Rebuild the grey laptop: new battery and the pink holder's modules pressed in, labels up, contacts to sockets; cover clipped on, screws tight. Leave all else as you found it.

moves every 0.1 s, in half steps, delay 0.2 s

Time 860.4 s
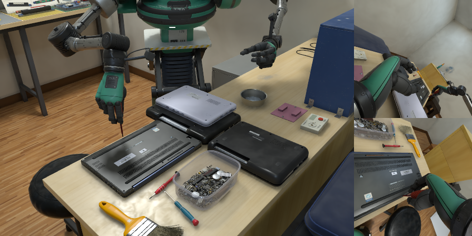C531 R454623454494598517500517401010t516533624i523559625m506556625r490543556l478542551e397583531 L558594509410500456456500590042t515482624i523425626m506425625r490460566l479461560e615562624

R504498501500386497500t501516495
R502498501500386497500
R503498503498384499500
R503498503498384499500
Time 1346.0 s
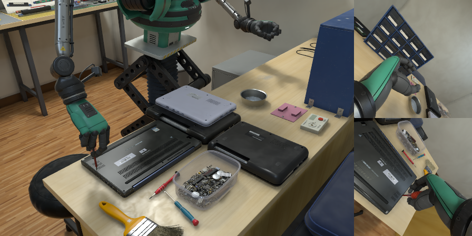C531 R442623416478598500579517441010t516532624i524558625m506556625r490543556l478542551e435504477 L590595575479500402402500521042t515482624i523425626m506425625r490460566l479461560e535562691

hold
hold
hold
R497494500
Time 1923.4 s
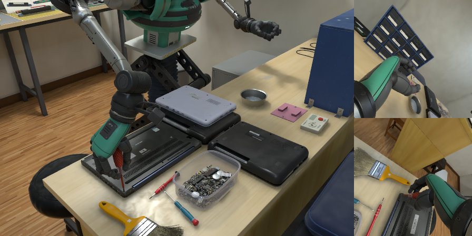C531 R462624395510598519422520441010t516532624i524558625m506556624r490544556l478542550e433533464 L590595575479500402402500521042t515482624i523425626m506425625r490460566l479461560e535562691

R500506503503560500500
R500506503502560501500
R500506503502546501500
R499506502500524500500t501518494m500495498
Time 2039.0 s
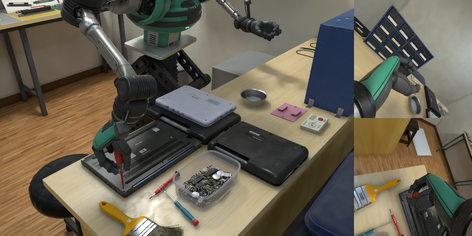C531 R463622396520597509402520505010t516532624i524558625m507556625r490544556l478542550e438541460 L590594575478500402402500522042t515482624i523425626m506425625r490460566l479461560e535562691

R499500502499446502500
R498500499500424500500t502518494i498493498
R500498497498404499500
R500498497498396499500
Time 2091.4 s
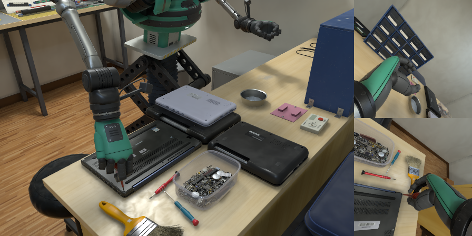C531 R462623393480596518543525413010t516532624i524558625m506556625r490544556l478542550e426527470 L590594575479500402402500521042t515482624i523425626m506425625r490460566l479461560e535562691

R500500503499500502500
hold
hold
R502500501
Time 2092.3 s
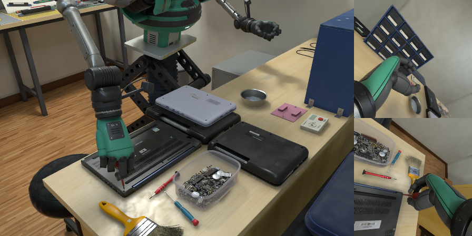C531 R463623394480597516543523413010t516532624i524558625m506556625r490544556l478542550e426526470 L590594575479500402402500521042t515482624i523425626m506425625r490460566l479461560e535562691

R500506500
R500504500
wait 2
R499500502
R499498502
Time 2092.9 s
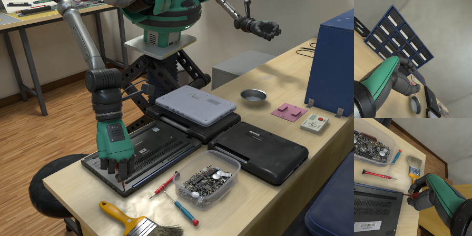C531 R463624394480597516543523413010t516532624i524558625m506556624r490544556l478542550e426527469 L590595575479500402402500521042t515482624i523425626m506425625r490460566l479461560e535562691

hold
hold
R500500500
R500502500
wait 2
R498500499
R498498499
hold
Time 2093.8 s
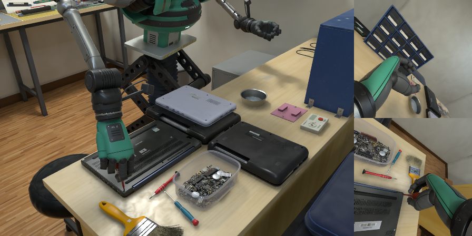C531 R463624394480597516543523413010t516532624i524558625m506556624r490544556l478542550e426527470 L590595575479500402402500521042t515482624i523425626m506425625r490460566l479461560e535562691

hold
R500500500
R500502500
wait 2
R500500500
R499498502
hold
R502498501
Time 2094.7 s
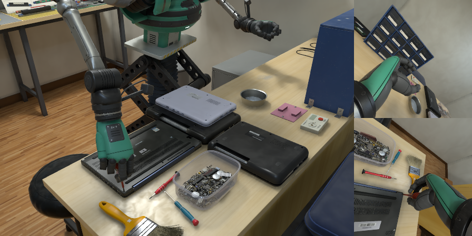C531 R462624394480597516543523413010t516532624i524558625m506556624r490544556l478542550e426527470 L590595575479500402402500521042t515482624i523425626m506425625r490460566l479461560e535562691

R502500501
R500502500
hold
R500502500
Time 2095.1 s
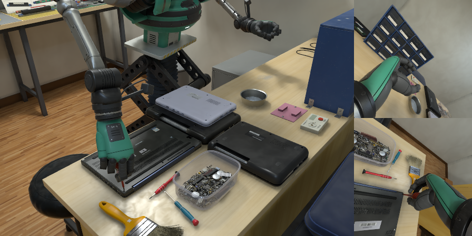C531 R462624395480597516543523413010t516532624i524558625m506556624r490544556l478542550e426526470 L590594575479500402402500521042t515482624i523425626m506425625r490460566l479461560e535562691

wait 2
R500500500
R500498500
R500496500
R501498498
R501500498
R500502500
hold
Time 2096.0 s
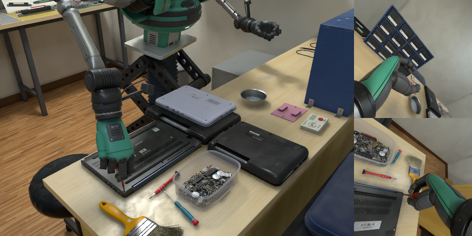C531 R463624394480597516543523413010t516532624i524558625m506556624r490544556l478542550e426526470 L590594575479500402402500521042t515482624i523425626m506425625r490460566l479461560e535562691

hold
hold
R500498500
hold
R500498500
R500500500
R500502500
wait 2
R498502499500514500500
R498502499500526500500
R497504500500530500500e503502497
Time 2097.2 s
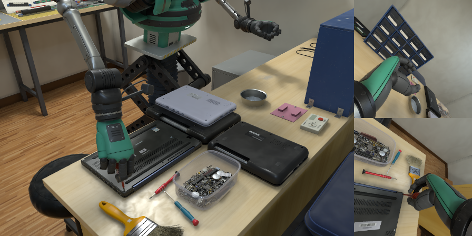C531 R463624394480597516543523413010t516532624i524558625m506556624r490544556l478542550e426527470 L590595575479500402402500521042t515482624i523425626m506425625r490460566l479461560e535562691

R497504500500530500500
R498504499500532500500
R498506499502532501500
R500506500502532501500
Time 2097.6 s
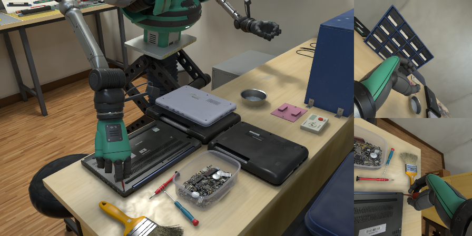C531 R462624394483597519525523406010t516532624i524558625m506556624r490544556l478542550e427526469 L590594575479500402402500521042t515482624i523425626m506425625r490460566l479461560e535562691

R497504500500530500500
R499504502500518500500
hold
R500504500
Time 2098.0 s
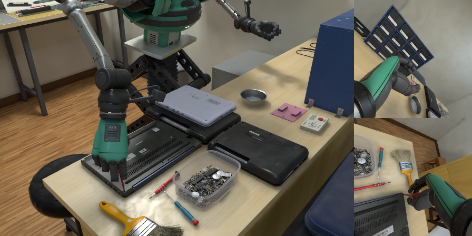C531 R462624394488597522503523403010t516532624i524558625m506556624r490544556l478542550e428527468 L590595575479500402402500521042t515482624i523425626m506425625r490460566l479461560e535562691

hold
R500504500500502500500
R500506500500514500500
R500506500503524500500
R499506502503530500500
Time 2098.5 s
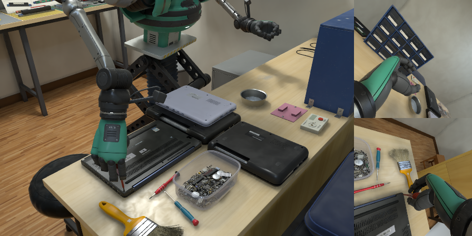C531 R462624394489597523499523403010t516532624i524558625m506556624r490544556l478542550e428527468 L590595575479500402402500521042t515482624i523425626m506425625r490460566l479461560e535562691

R499506502500532500500
R499506502500532500500
R499506502502532501500
R499506502502532501500
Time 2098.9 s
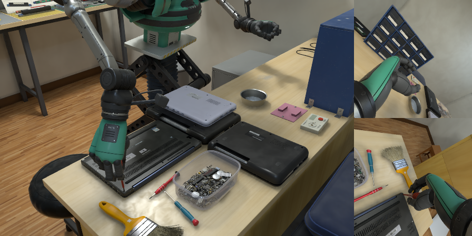C531 R462624394494597525480523405010t516532624i524558625m506556624r490544556l478542550e429528467 L590595575479500402402500521042t515482624i523425626m506425625r490460566l479461560e535562691

R499506502502528501500
R499506502500518500500
hold
Rt501518494i498492498
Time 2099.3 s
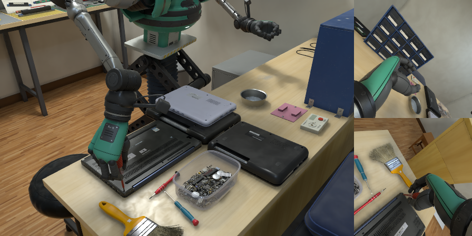C531 R462624395499597526460523411010t516532624i524558625m506556624r490544556l478542550e430530466 L590595575479500402402500521042t515482624i523425626m506425625r490460566l479461560e535562691

hold
R500506500503502500500
R500506500503512500500
R500508500500524500500
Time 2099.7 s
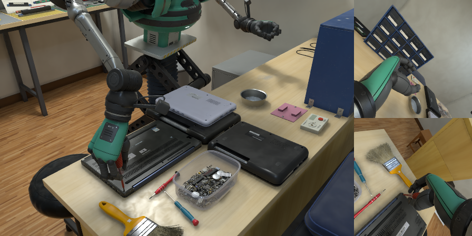C531 R462624395500597525457523413010t516532624i524558626m506556624r490544556l478542550e430530466 L590595575479500402402500521042t515482624i523425626m506425625r490460566l479461560e535562691

R500508503500530500500
R500508503502532501500
R499508502502532501500
R499508502502530501500
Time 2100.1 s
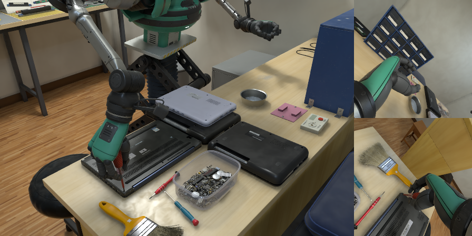C531 R462624395504597525443523421010t516532624i524558626m506556624r490544556l478542550e430532465 L590595575479500402402500521042t515482624i523425626m506425625r490460566l479461560e535562691

R499508502500530500500
R499508502501530498500
R500508503503520500500
hold
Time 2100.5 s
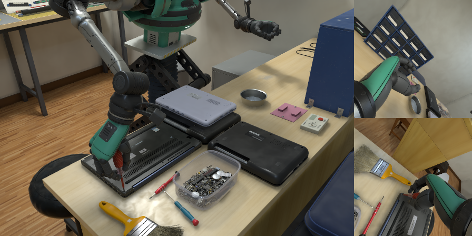C531 R462624395510597523427523436010t515532624i524558626m506556624r490544556l478542550e431535464 L590595575479500402402500521042t515482624i523425626m506425625r490460566l479461560e535562691

hold
R500508500500512500500
R499508502500524500500
R499506502500530500500
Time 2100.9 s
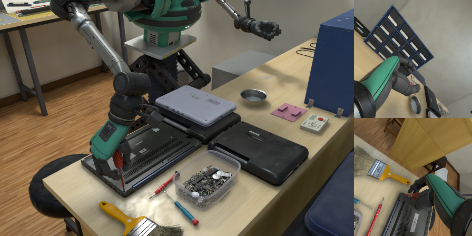C531 R462624395511597523422523441010t516532624i524558626m506556624r490544556l478542550e431537463 L590595575479500402402500521042t515482624i523425626m506425625r490460566l479461560e535562691

R499506502502532501500
R499506502503532500500
R499506502501532498500
R500506503500532500500
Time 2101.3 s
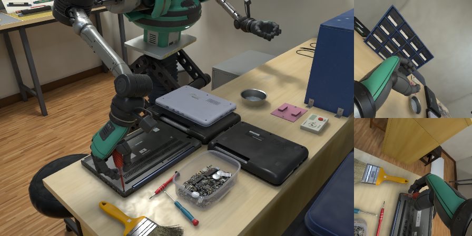C531 R462625395516597520411523460010t516532624i524558626m506556624r490544556l478542550e432540463 L590595575479500402402500521042t515482624i523425626m506425625r490460566l479461560e535562691

R500506503502528501500
R500506500502518501500
hold
hold
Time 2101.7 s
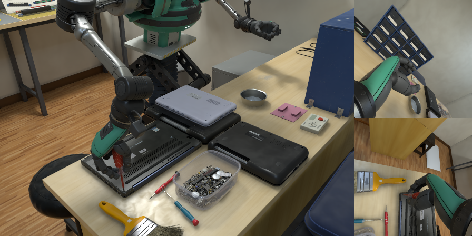C531 R462625396520597516405523479010t516532624i524558626m506556624r490544556l478542550e433545462 L590595575479500402402500521042t515482624i523425626m506425625r490460566l479461560e535562691

R499506502500512500500
R499506502500526500500
R499506502500532500500
R502506501502532501500m500496499
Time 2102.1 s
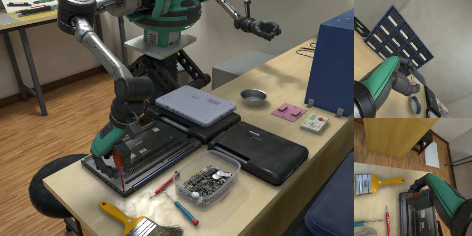C531 R462625396521597515404523486010t516532624i524558626m506556624r490544556l478542550e434546462 L590595575479500402402500521042t515482624i523425626m506425625r490460566l479461560e535562691

R500506500502530501500
R499506502501530498500
R500508503501532498500
R500506503500530500500
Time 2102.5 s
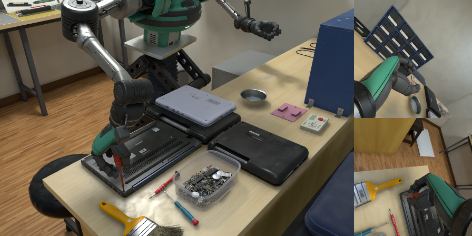C531 R462625396524597510403523508010t515532624i524558626m506556625r490544556l478542550e435551461 L590595575479500402402500521042t515482624i523425626m506425625r490460566l479461560e535562691

R500506500502518501500
R500506500502508501500
hold
R500506500500500500500
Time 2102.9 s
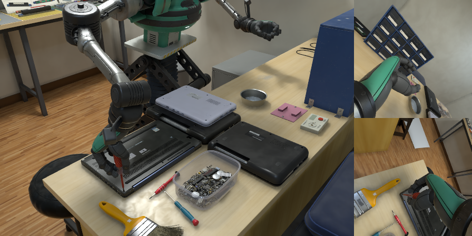C531 R462625396525597506406523524010t516532624i524558626m506556625r490544556l478542550e436553461 L590595575479500402402500521042t515482624i523425626m506425625r490460566l479461560e535562691

hold
hold
R500508500500512500500
R502508501500526500500
R502508501502530501500
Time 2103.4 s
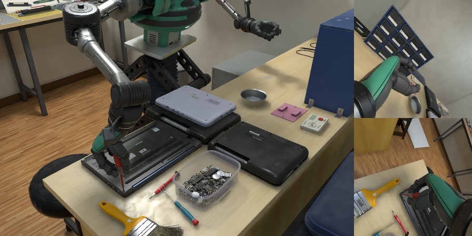C531 R462625396525597505406523525010t516532624i524558626m506556625r490544556l478542550e436554461 L590595575479500402402500521042t515482624i523425626m506425625r490460566l479461560e535562691

R500508500502530501500
R500508500500532500500
R500508503501532498500
R500508503501532498500
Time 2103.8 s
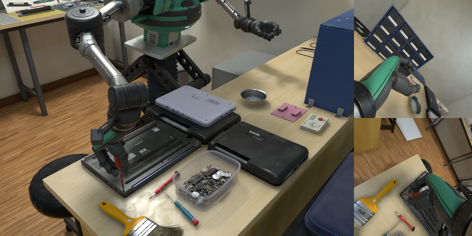C531 R462625396526597500414523545010t515532624i524558626m506556625r490544556l478542550e438556460 L590595575479500402402500521042t515482624i523425626m506425625r490460566l479461560e535562691

R502508501502530501500
R500508500502518501500
hold
hold
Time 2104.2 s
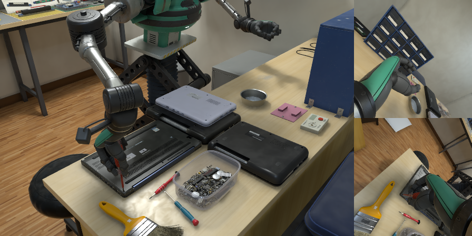C531 R462625396525597494426523563010t516532624i524558626m506556625r490544556l478542550e439558460 L590595575479500402402500521042t515482624i523425626m506425625r490460566l479461560e535562691

R500508500500514500500
R502508501500526500500
R502508501502532501500
R500506500502532501500
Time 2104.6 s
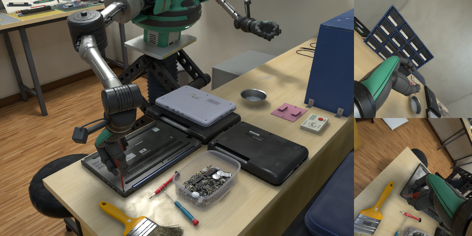C531 R462625396525597492430524568010t516532624i524558626m506556625r490544556l478542550e439558460 L590595575479500402402500521042t515482624i523425626m506425625r490460566l479461560e535562691

R500506500501532498500
R500508503501532498500
R500506503502532501500
R500506500502528501500
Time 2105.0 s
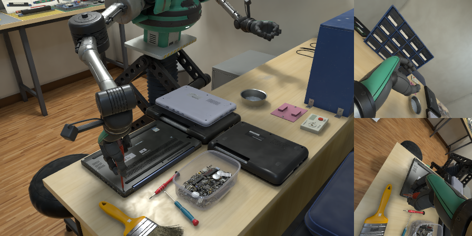C531 R462625396523597487448523582010t516532624i524558626m506556625r490544556l478542550e440559460 L590595575479500402402500521042t515482624i523425626m506425625r490460566l479461560e535562691

R500506500500518500500
R500506500500508500500
hold
hold
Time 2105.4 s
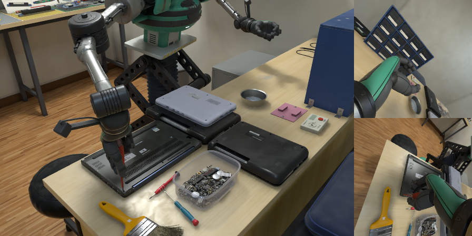C531 R463625396520597483461523589010t515532624i524558626m506556625r490544556l478542550e440559460 L590595575479500402402500521042t515482624i523425626m506425625r490460566l479461560e535562691

R500494500
R498482499500492500500
R498482499500456500500
R498490499500416500500
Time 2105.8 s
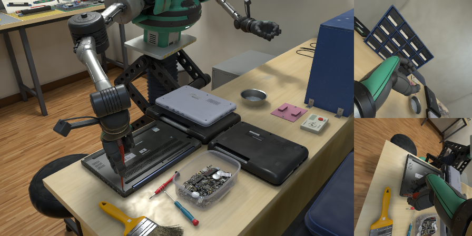C531 R463624396520597483462523589010t516532624i524558626m506557625r490544556l478542550e440559460 L590595575479500402402500521042t515482624i523425626m506425625r490460566l479461560e535562691

R500498497497394500500
R499500494497390500500
R499500494497390500500
R501498496498392499500
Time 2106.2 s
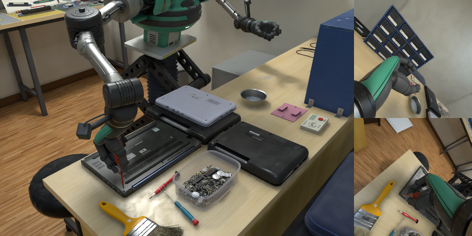C531 R462622396526597497417524551010t516532624i524558626m506557625r490544556l478542550e438556460 L590594575479500402402500521042t515482624i523425626m506425625r490460566l479461560e535562691

R501498498498392499500
R503500497498392499500
R501500496498392499500
R501498496498392499500
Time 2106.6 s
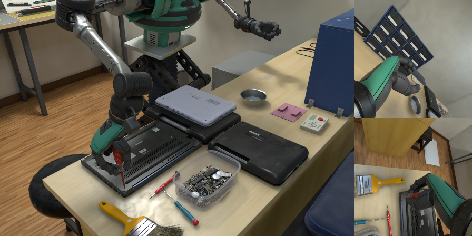C531 R462622396521596516406525476010t516532624i524558626m506557625r490544556l478542550e433544462 L590594575479500402402500521042t515482624i523425626m506425625r490460566l479461560e535562691

R501498496497392497500e482448522
R504498495498392496500
R504498495500390497500
R503498497500392497500m499495498
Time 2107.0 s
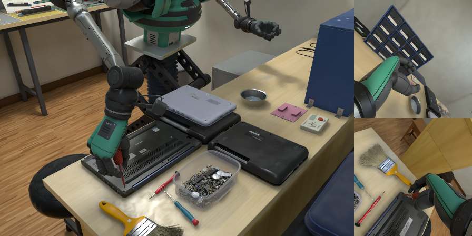C531 R462622395504596527451525416010t516532624i524558626m506557625r490544556l478542550e430530466 L590595575478500402402500522042t515482624i523425626m506425625r490460566l479461560e535562691

R504500498498396496500
R504500498498402496500
R503498497498434499500e481520508
R501498498498472499500
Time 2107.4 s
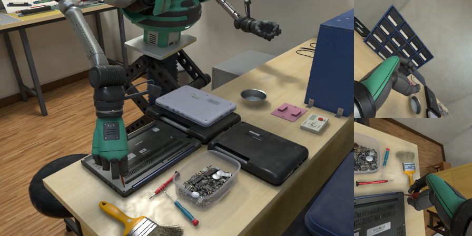C531 R462623395485596523524526407010t516532624i524559626m505556625r490544556l478542550e427526469 L590594575478500402402500522042t515482624i523425626m506425625r490460566l479461560e535562691

hold
hold
R500506497
R499510494
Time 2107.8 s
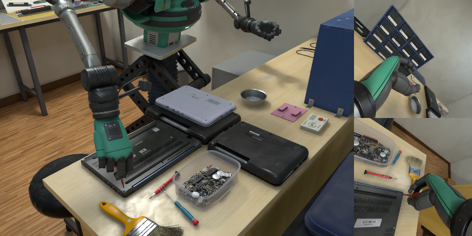C531 R462623394481596519544526414010t516532624i524559626m505556625r490544556l478542550e424529470 L590594575478500402402500522042t515482624i523425626m506425625r490460566l479461560e535562691

R501508496
R500502497
R500502500
R499504502
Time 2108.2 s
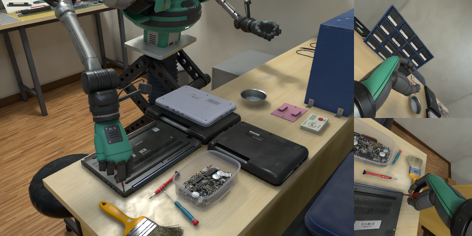C531 R462624394481596519543526414010t516532624i524559626m505556625r490544556l478542550e425530470 L590594575479500402402500521042t515482624i523425626m506425625r490460566l479461560e535562691

R500504500
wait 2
R500500500
R500498500
hold
R499498502
R499500502
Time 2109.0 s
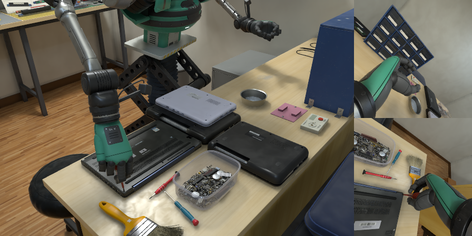C531 R462624394481596519543526414010t516532624i524559626m505556625r490544556l478542550e425530469 L590595575479500402402500521042t515482624i523425626m506425625r490460566l479461560e535562691

R500502500
R500502500
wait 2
R500502500500514500500
R498504499500528500500t500517495i499491497
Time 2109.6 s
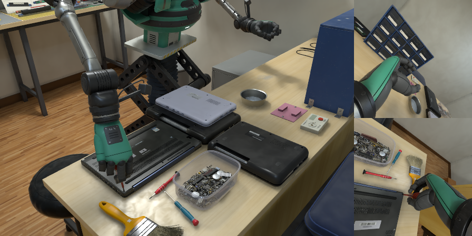C531 R462624394481596519543526414010t516532624i523559626m505556625r490544556l478542550e425530469 L590595575479500402402500521042t515482624i523425626m506425625r490460566l479461560e535562691

R498504499500536500500
R497506500503536500500
R497506500503536500500
R497506500500534500500
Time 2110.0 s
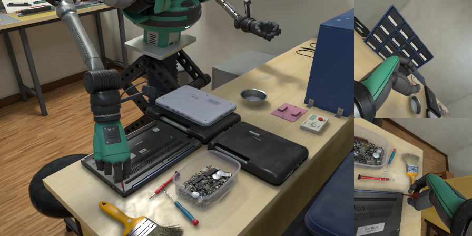C531 R462624394485596522529525408010t515532624i524558626m505556625r490544556l478542550e426529469 L590595575479500402402500521042t515482624i523425626m506425625r490460566l479461560e535562691

R499506502500522500500
hold
hold
R500508500500516500500
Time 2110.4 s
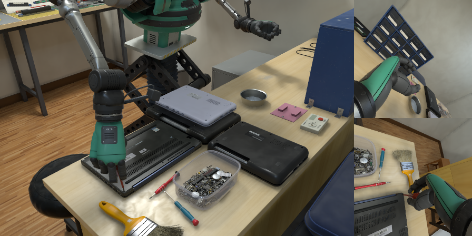C531 R462624394490596525508526404010t515532624i524558625m505556625r490544556l478542550e427529469 L590595575479500402402500521042t515482624i523425626m506425625r490460566l479461560e535562691

R499508502500530500500
R499508502502536501500
R499508502502536501500
R499508502500536500500
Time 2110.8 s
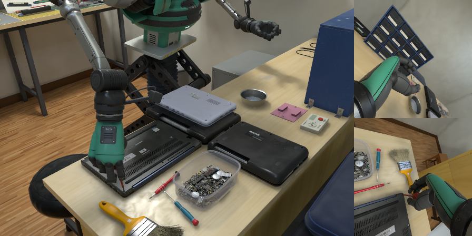C531 R462625394493596526498526403010t515532624i524557625m505556625r490544556l478542550e427529468 L590594575479500402402500521042t515482624i523425626m506425625r490460566l479461560e535562691

R497508503500534500500
R499508502500522500500
hold
Rt502518494m501496498
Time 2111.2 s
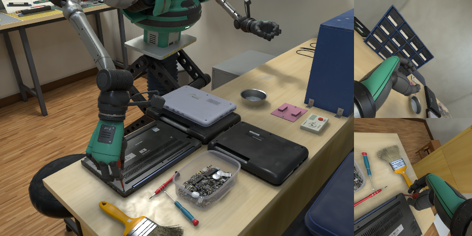C531 R461625394499596527473525407010t515532624i524557625m505556625r490544556l478542550e428530467 L590595575479500402402500521042t515482624i523425626m506425625r490460566l479461560e535562691

hold
R500510500502504501500t503520493i498491496m500495497
R500510500503512500500t503521492m500494497
R499510502501522498500t503522492
